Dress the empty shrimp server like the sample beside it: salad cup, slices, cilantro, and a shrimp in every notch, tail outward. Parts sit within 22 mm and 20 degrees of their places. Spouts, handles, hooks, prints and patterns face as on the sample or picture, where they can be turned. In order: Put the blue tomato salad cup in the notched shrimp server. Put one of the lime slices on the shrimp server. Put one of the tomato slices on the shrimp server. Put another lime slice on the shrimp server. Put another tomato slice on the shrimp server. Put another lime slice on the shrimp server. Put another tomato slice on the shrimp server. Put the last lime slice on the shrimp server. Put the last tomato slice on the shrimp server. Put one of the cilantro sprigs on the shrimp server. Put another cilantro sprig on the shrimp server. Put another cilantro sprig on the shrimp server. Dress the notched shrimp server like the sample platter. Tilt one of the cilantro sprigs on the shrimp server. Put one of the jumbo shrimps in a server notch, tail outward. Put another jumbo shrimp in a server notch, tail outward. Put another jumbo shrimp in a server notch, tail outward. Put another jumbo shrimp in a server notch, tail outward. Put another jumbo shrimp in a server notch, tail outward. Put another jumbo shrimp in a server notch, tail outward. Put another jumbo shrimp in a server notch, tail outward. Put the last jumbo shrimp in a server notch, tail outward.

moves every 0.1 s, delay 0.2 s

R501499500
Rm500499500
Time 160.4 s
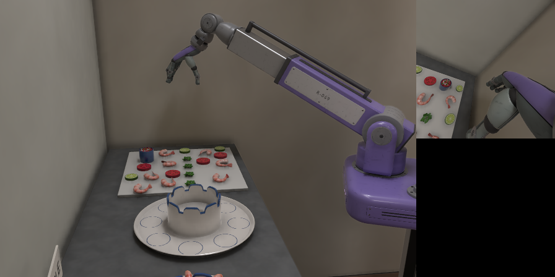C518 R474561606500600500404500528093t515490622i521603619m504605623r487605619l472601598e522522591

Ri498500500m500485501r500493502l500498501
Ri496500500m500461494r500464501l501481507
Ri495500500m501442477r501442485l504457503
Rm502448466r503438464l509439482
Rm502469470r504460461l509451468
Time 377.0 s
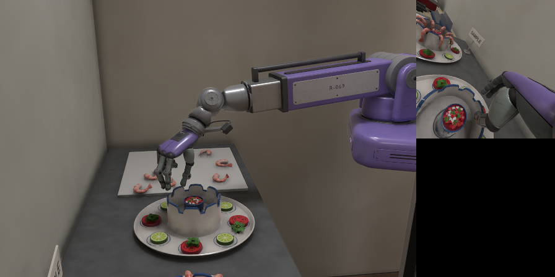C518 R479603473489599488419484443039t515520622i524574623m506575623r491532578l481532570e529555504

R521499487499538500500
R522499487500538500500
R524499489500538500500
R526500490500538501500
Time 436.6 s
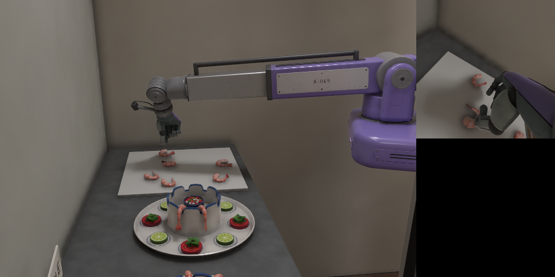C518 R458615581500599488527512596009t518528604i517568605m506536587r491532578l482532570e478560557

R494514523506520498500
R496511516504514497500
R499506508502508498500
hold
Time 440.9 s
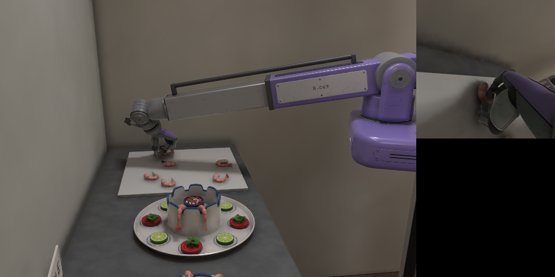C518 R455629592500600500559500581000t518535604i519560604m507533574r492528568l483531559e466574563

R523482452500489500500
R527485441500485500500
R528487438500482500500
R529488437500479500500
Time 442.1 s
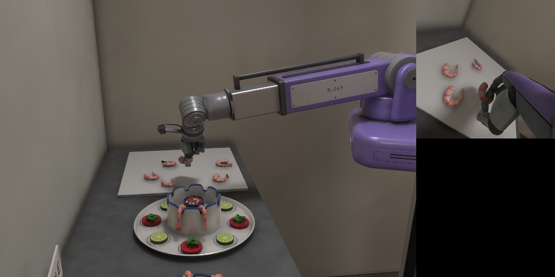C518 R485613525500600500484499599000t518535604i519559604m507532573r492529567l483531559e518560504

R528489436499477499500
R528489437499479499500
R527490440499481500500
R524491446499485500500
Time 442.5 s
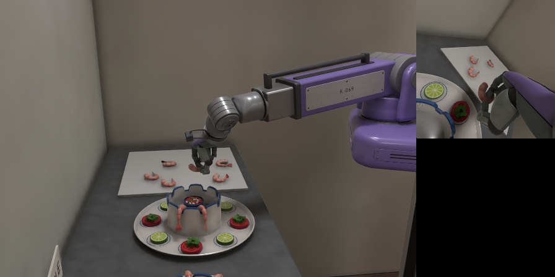C518 R496609500500600501454499589000t518535604i519559604m507532573r492529567l483531559e535556488

R520493455499489500500
R515497466499492499500
R511500477499495499500
R506501488
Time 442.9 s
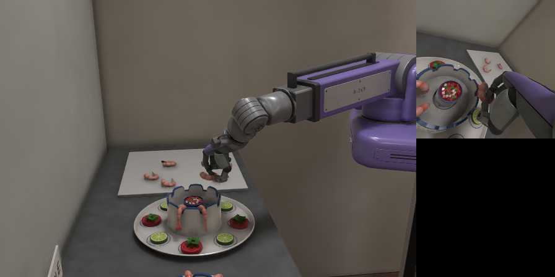C518 R504606482499600501440499580000t518535604i519559604m507532573r492529567l483531559e545554476

hold
R500500500499500500500
hold
hold
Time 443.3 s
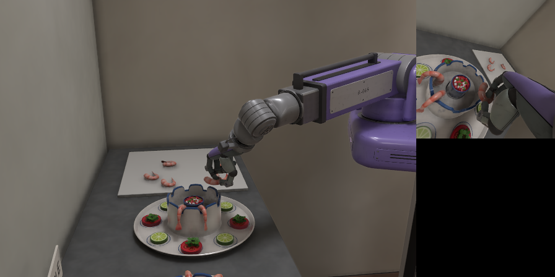C518 R505607478500600500438500579000t518535604i519559604m507532573r492529567l483531559e546554473

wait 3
R500499501
hold
hold
R501506502500501500500
R501512503500503500500
R501514502
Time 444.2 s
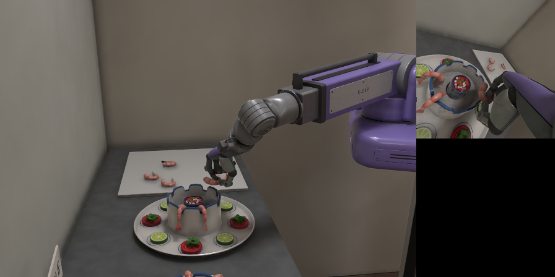C518 R505608479500600500439500579000t518535604i519559604m507532573r492529567l483531559e546555474

R501511501
hold
R501502501
hold
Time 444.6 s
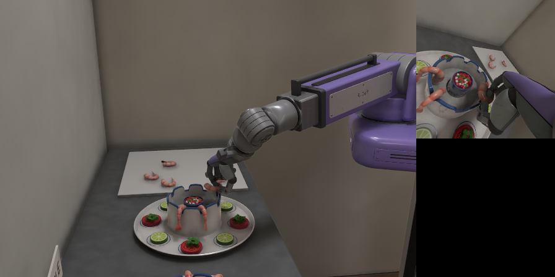C518 R505612479500600500440500580000t518535604i519559604m507532573r492529567l483531559e546558473

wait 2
Rt500501500i501497499
Rt499500500i500500501r500500501l500500501
Rt500499500i500501500r500500501l500500501
Rr500500499l501500500
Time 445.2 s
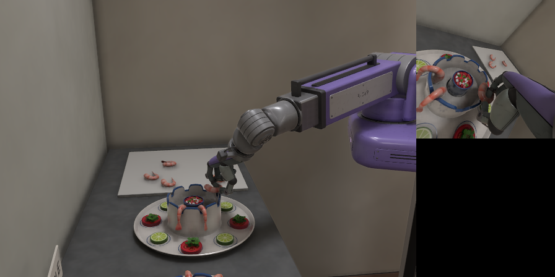C518 R505612479500600500440500580000t517535604i519560605m507532573r492529568l483531559e546559473

Rt501498500i500501500r500500499l500500499
Rt500497500i499504500m500501504r500501502l500500502
Rt500493500i499507501m500502508r500501506l499500506
Ri499507501m500502509r500501506l500500505
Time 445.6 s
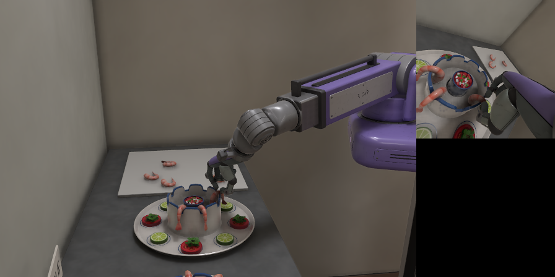C518 R505612479500600500440500580000t518533604i519561604m507532573r492529568l483531559e546559473

Ri499507501m500501503r500502506l500500506
Ri499506501m500501503r499502504l500501507
Ri499505501m500501503r499501503
Ri499504502l500501503
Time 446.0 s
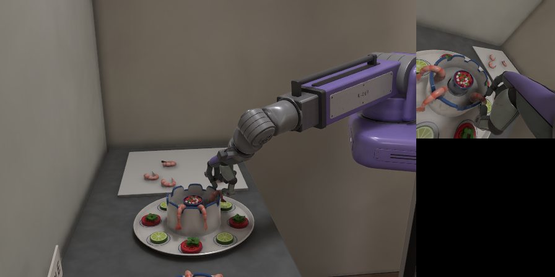C518 R506612479500600500440500580009t518527604i518567604m507534580r492531576l483531566e546558473

Ri499503502m499501503r500500501l500501502
Rm499501503
R500499501l500501502
R500497501m500501502
R502495502500503500500i499502501
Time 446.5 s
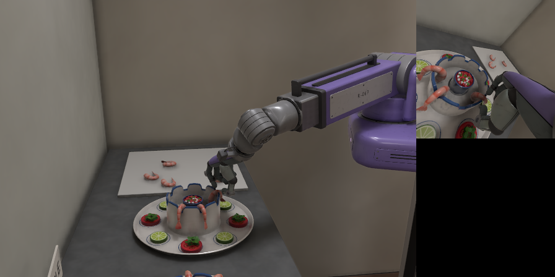C518 R506612479500600500440500580010t518527604i518569605m506536585r491531579l482532570e546558473

R505495503500508500500i499500500
R507497504500513500500i500498499
R508500504500515500500
R508501504500515500500i501498499
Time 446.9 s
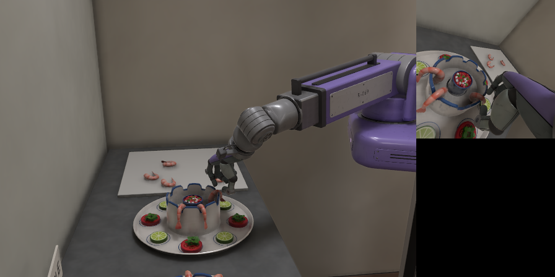C518 R507611479500600500446500584011t518527604i517571606m506536586r491532579l482532570e545557472

R508502504500513500500i500498500
R506501504500510500500
hold
hold
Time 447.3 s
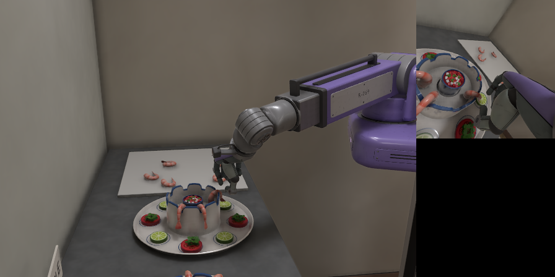C518 R509611481499600500463499593010t518527604i518568605m506536586r491532579l482532570e544558471

hold
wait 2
R496504502t500501500
R492509504499499500500t500502499i501497498r500500498l500500499
R491513505t500501500i500498500r500500499l500500501
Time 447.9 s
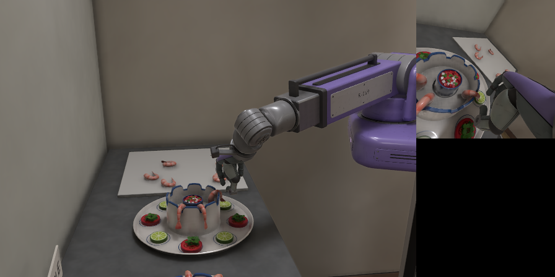C518 R510611481500600500465499594010t518527604i517568606m506536586r491532579l482532570e543558471

R493513504t500501500i500498500l500500501
R497512502t500504499i500496499m500499498r500499497l501500499
R499509501t500499500i500499500m500500501r500500499l500500501
R501505501t500500501i500501500
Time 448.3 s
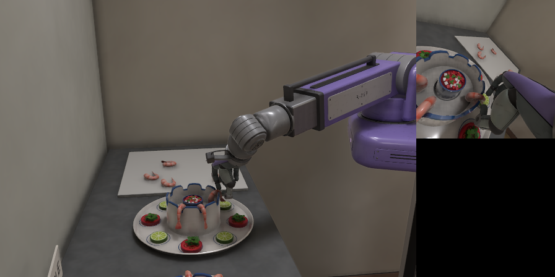C518 R506616482500600500464500593007t518529604i518566605m506536586r491532578l482532570e541563472

Rt500499501
hold
R500499501
hold
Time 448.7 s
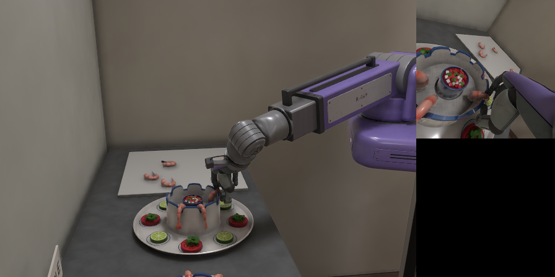C518 R506619482500600500464500593007t518530604i518566605m506536587r491532578l482532570e541564472

Rt500504500i500497500
Rt500505500i501495499
hold
Ri501495499
Ri500495499
Rt500501500
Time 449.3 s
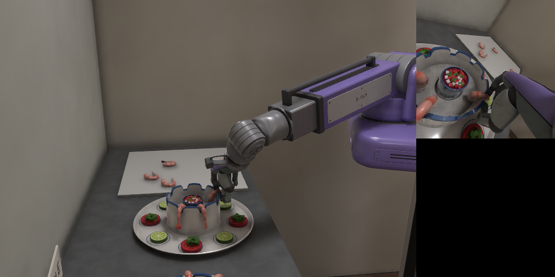C518 R506619482500600500464500593000t518534604i519561604m506536587r491532578l482532570e541564472

Rt500502500i501496499
Rt500504500i501496499
Ri500499500
Rt500500498i500499499m500500498r500499498l501500499
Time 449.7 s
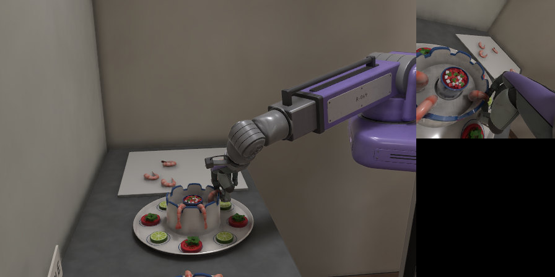C518 R506619482500600500464500593000t517536604i519557604m506536587r491532578l482532570e541564472

Rm500499497r500499497l501500498
Rt500501499i500497499m500499496r500499496l501500497
Ri500498499m500499496r500499496
Rm500499497l501500498
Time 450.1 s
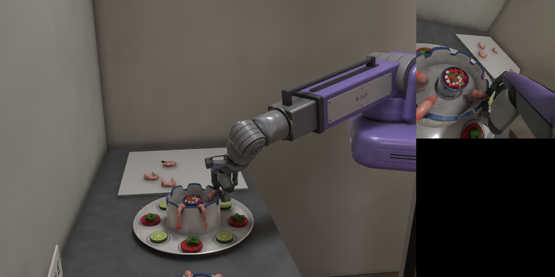C518 R506619482500600500464500593000t517536603i519557603m506536585r491531577l482532569e541564472

R501500500500501499500
R502500500499503499500
R503501499498506499500
R504501499497508499500
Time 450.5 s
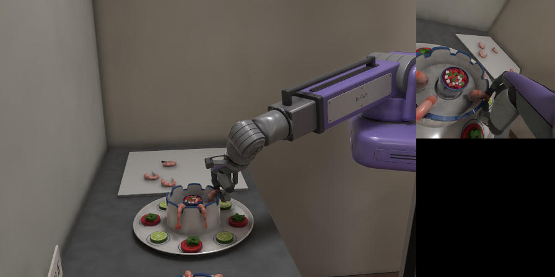C518 R507619482500600500465500594000t517537604i519556603m506535582r491530574l482531566e540564472

R503501500497508499500
R502501501498507499500
R501500501498505499500
R501499500499503500500
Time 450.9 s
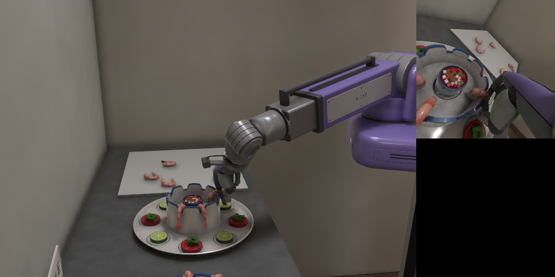C518 R508619482501600496476504597000t517537604i519556603m506535582r491530574l482531566e538564472

hold
R500498501
hold
hold
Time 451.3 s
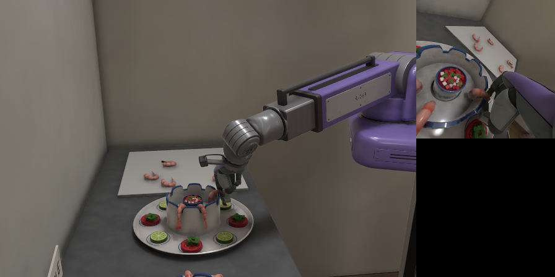C518 R508619481501600495478505597000t517537604i519556603m506535582r491530574l482531566e538563472

hold
hold
Ri500499500
Rt500499500i500501500r500500501
Rr500500499
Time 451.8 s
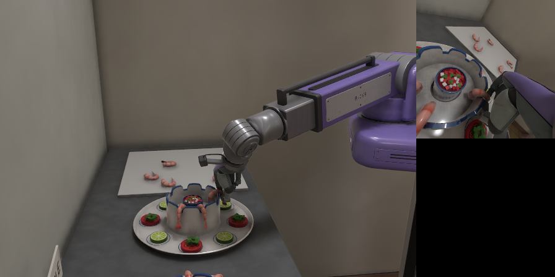C518 R508619482501600495478505597000t517537604i519556603m506535582r491530574l482531566e538563472

Rt500498500i500501500r500500499
Ri500501500r500500499
Rt500496500i499503501
Rt500494500i499507501m500500502r500500501l500500502
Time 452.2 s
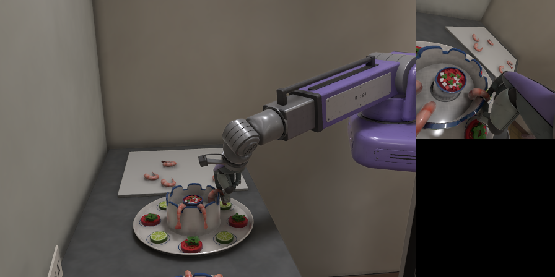C518 R508619482501600495478505597000t517535604i519558604m506535582r492530574l482531566e538563472

Ri499508501m500501503r500500502l500501502
Rr500501503l500501502
Rm500501503l500501502
hold
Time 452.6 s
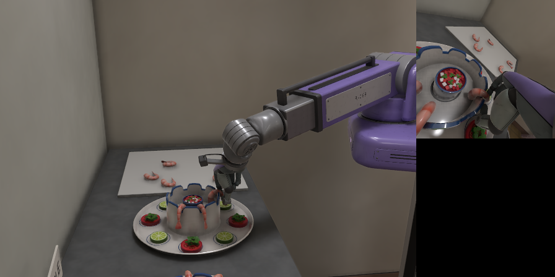C518 R508619482501600495478505597006t517529604i518565605m506535584r492531576l482532568e538563472

Rr500500501l500500503
Rl500500502
hold
R502498501
R504497502
R506494503501497500500
R507490504502493501500
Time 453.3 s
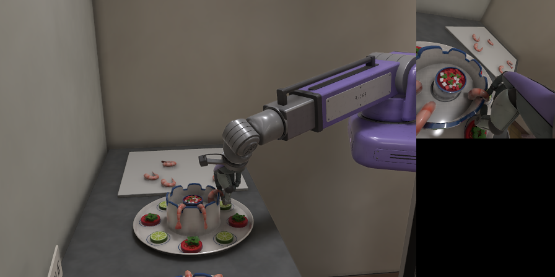C518 R508619482501600495478505597007t517529604i518566605m506536586r492531578l482532570e538563472

R507486503503490501500
R506485503503489501500
R504489502503492501500
R502495501
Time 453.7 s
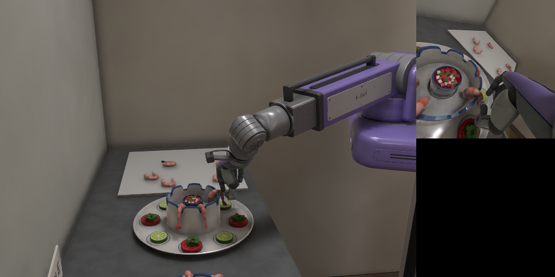C518 R510615483501600498469502595007t517529604i518566605m506536586r492531578l482532570e544560473

hold
hold
hold
R495492506t500499500i499502501
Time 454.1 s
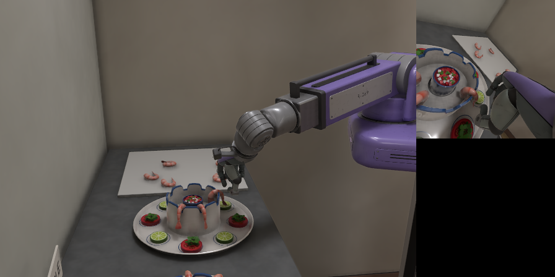C518 R511613483500600500464500593007t517529604i518566605m506536586r492531578l482532570e545559473

R488485513
R476484526t500499500
R464489538
R455494546500501500500
